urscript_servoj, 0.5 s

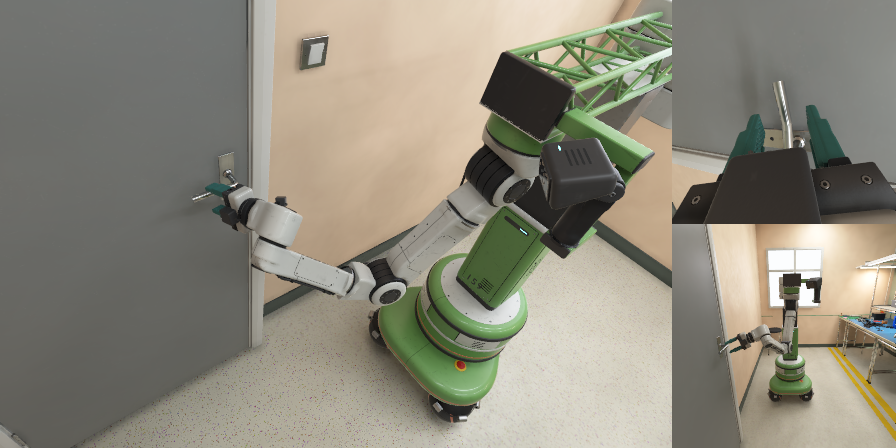R joints 13 28 8 98 -57 -76 -46, 796 -397 1038, 19 -92 -35, 6 -35 94, 49. Torso joints 429. Camera 1098 294 1743, -51 -49 -71, -78 60 15
servoj([0.2353, 0.4813, 0.1470, 1.7037, -0.9870, -1.3231, -0.8013])
rq_move(122)
set_torso([0.429])

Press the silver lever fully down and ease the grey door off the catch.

servoj([0.2538, 0.4906, 0.1523, 1.6684, -0.9859, -1.2969, -0.7921])
